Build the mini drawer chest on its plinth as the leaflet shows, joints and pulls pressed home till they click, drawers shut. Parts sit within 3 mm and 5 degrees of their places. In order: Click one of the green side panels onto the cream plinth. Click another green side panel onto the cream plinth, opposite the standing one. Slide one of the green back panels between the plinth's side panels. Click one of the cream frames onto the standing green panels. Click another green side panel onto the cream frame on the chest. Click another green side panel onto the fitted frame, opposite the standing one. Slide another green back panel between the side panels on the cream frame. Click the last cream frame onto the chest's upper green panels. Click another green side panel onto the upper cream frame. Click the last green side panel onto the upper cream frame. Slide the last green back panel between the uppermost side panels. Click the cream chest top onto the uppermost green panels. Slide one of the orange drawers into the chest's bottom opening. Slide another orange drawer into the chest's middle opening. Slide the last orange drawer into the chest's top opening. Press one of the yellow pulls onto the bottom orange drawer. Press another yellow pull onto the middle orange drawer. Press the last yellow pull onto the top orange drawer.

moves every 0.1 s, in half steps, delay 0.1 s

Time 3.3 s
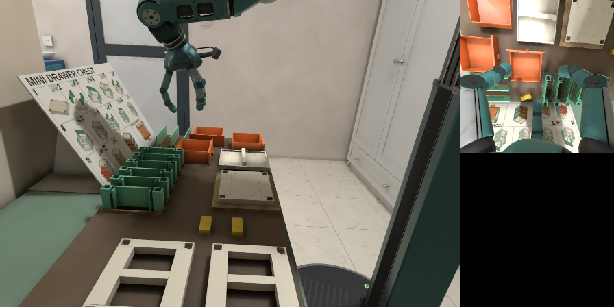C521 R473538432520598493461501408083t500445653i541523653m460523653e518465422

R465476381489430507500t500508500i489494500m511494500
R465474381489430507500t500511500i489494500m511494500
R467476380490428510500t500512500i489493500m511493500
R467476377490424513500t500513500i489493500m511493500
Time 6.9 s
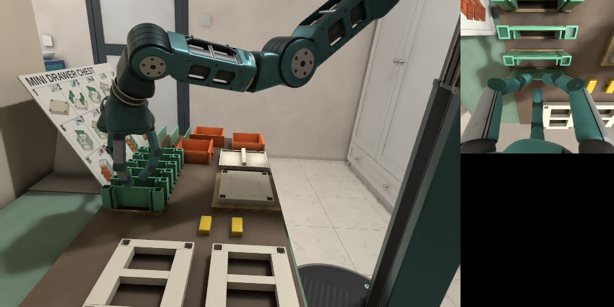C521 R454561370500600500586500449022t500480652i517510652m483510652e528506391

hold
hold
R500502500
hold
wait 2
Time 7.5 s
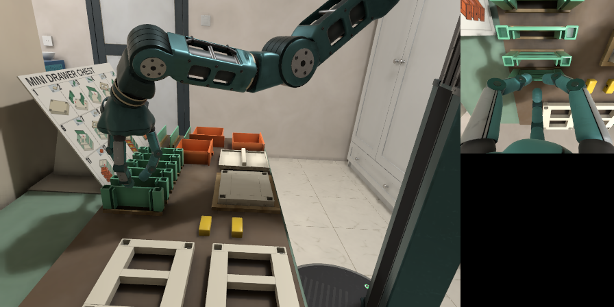C521 R454561370500600500586500449022t500480652i517510652m483510652e528506391

R501512503
R501524503
R501536503
R499540502499500502500
R502528501
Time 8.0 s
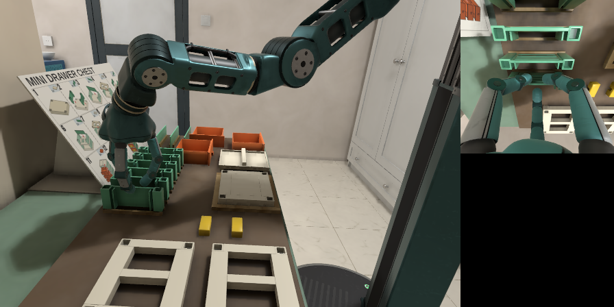C521 R454566371500600500586500449022t500480652i517510652m483510652e528506391

R502510501
hold
hold
Rt500503500i498499500m502499500
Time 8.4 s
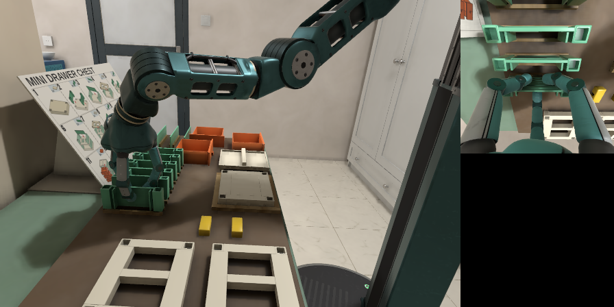C521 R454569371499600500586500449022t500480652i517510652m483510652e528506391

Rt500505500i496498500m504498500
Rt500505500i496497500m504497500
Rt500505500i495497500m505497500
Rt500505500i495497500m505497500
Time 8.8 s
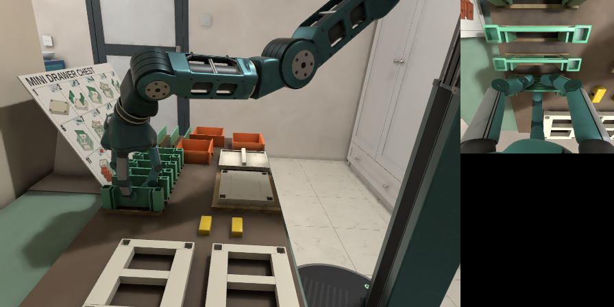C521 R454569371499600500586500449015t500485652i514508653m486508653e528506391

Rt500505500i495497500m505497500
Rt500505500i495497500m501500500
Rt500506499i499500499
Rt500506499
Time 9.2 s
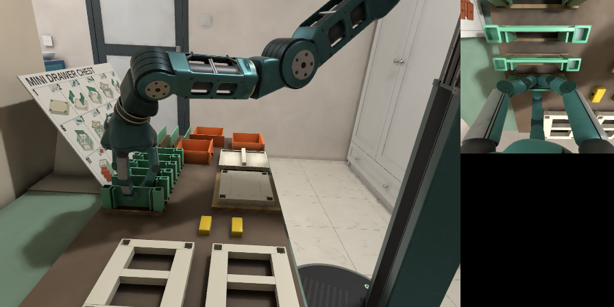C521 R454569371499600500586500449005t500490653i509505653m489507654e528506391

Rt500509495i487492492m515491492
Rt500517488i475486482m527484481
Rt500524482i469482473m534480471
R500496500i471483474m533481472
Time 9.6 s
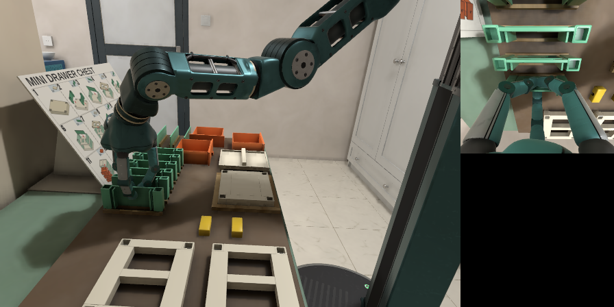C521 R454569371499600500586500449000t500494651i506503651m490506653e528506391

R500476500t500523484i471483475
R499452502
R502424504
R509408508
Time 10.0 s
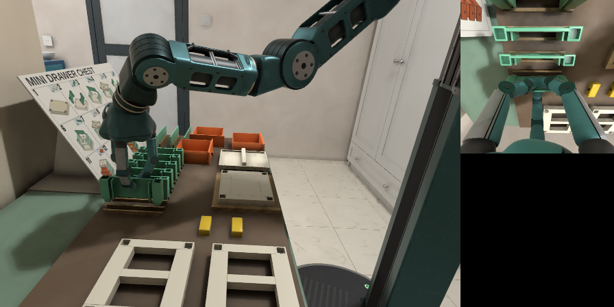C521 R454562371499600500586500449000t500494651i505503651m490506653e529507391

R530420520
R553448537
R574474552
R585492560
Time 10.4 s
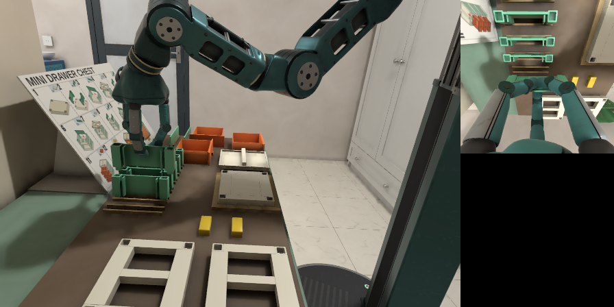C521 R462548376498600499586501449000t500494651i505503651m490506653e532511394

R593502567
R598504570502500497500
R601506569
R599512568
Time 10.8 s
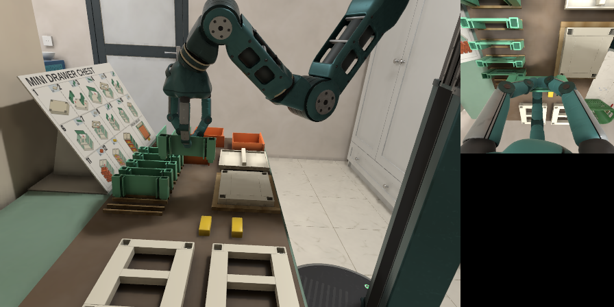C521 R482547389499600499586501449000t500494651i505503651m490506653e546525402

R596522569
R596532569
R590542563
R581550556
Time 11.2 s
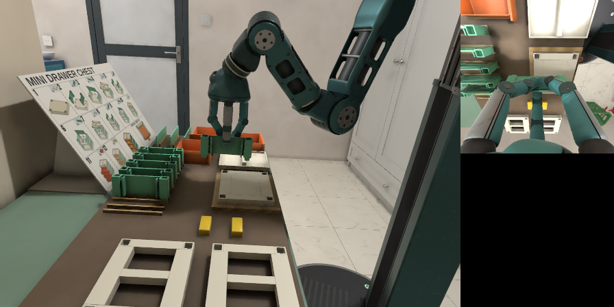C521 R502552403499600500586501449000t500494651i505503651m490506653e563535411

R554552538
R529546519
R508528507
R501510503
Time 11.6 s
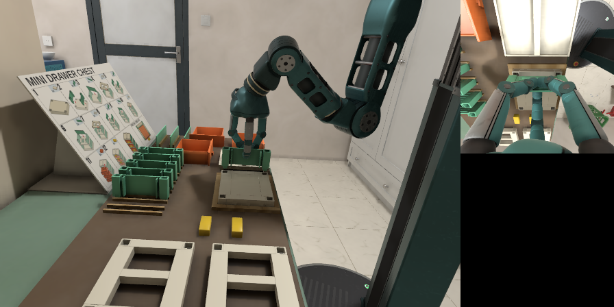C521 R512562410500600500586500449000t500494651i505503651m490506653e580539419

R500502500
hold
hold
hold
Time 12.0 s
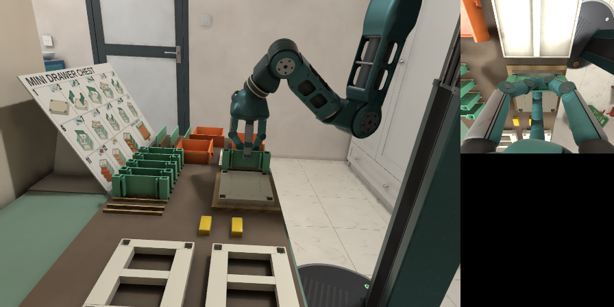C521 R512563410500600500586500449000t500494651i505503651m490506653e581539419

hold
R497500501497500498500
R496502500492500498500
R497504501
R499504502498500499500
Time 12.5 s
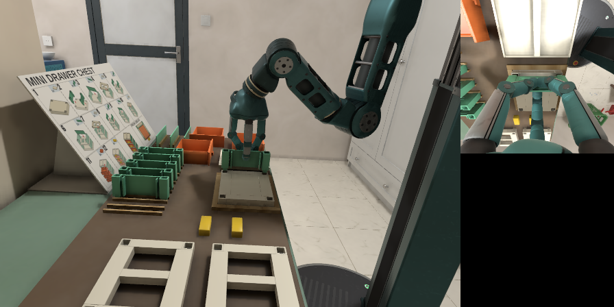C521 R512563410501600498586499449000t500494651i505503651m490506653e581539419

R500510500
R501514498
R501518498
R500518500
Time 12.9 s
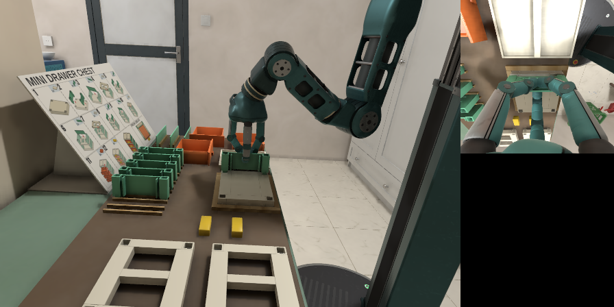C521 R512565410501600497586497449000t500494651i505503651m490506653e582539419

R500518500
R502522501
hold
hold
